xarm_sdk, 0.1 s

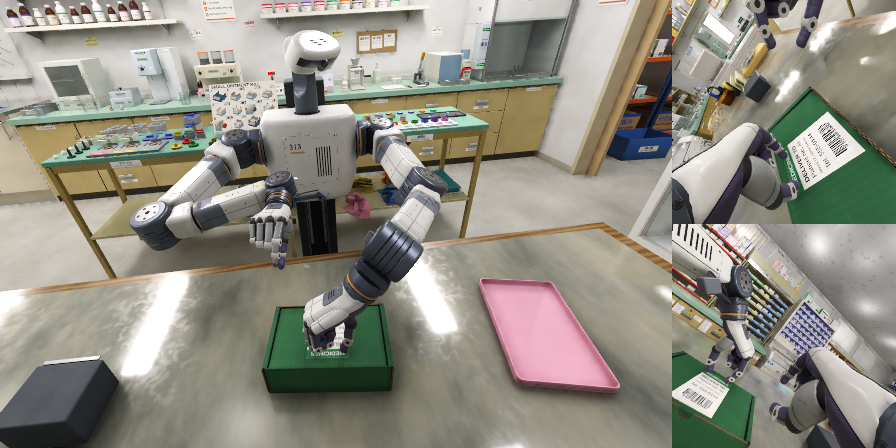R 545 -94 181, 72 -8 -69, 69 -8 72, 17, tips 15 24 124, 15 70 125, 7 43 74, -10 40 66, -21 39 59. L 693 -10 92, 17 -2 -98, 12 99 0, 20, tips 15 -22 124, 15 -72 125, 7 -43 74, -10 -41 66, -22 -40 59. Base. Camera 1041 -15 569, -84 7 -53, 12 99 -5
right.set_servo_cartesian([544.8, -93.7, 180.6, 133.7, 0.0, 83.4])
right.set_gripper_position(155)
right.move_thumb(14.7, 24.2, 123.8)
right.move_index(15.1, 69.9, 125.2)
right.move_middle(6.6, 43.5, 74.1)
right.move_ring(-9.7, 40.2, 66.2)
right.move_little(-21.1, 39.4, 59.3)
left.set_servo_cartesian([692.7, -10.3, 92.3, 179.9, 10.0, 173.0])
left.set_gripper_position(181)
left.move_thumb(14.9, -21.9, 124.3)
left.move_index(15.1, -71.5, 125.3)
left.move_middle(6.7, -43.2, 73.6)
left.move_ring(-10.1, -40.7, 65.6)
left.move_little(-21.7, -39.6, 59.1)
base.move(0.0, 0.0, 0.0)

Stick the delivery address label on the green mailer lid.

right.set_servo_cartesian([544.5, -93.6, 181.3, 133.7, 0.0, 83.4])
right.set_gripper_position(153)
right.move_thumb(14.8, 23.9, 123.9)
right.move_index(15.1, 69.5, 125.2)
right.move_middle(6.5, 43.1, 73.8)
right.move_ring(-9.7, 40.3, 66.3)
right.move_little(-20.8, 39.4, 59.1)
left.set_servo_cartesian([692.3, 8.3, 120.4, 180.0, 10.0, 173.0])
left.set_gripper_position(201)
left.move_thumb(14.9, -19.9, 124.3)
left.move_index(15.1, -74.5, 125.3)
left.move_middle(6.7, -43.2, 73.5)
left.move_ring(-10.3, -40.6, 65.1)
left.move_little(-21.4, -39.6, 59.2)
base.move(0.0, -0.1, 0.0)
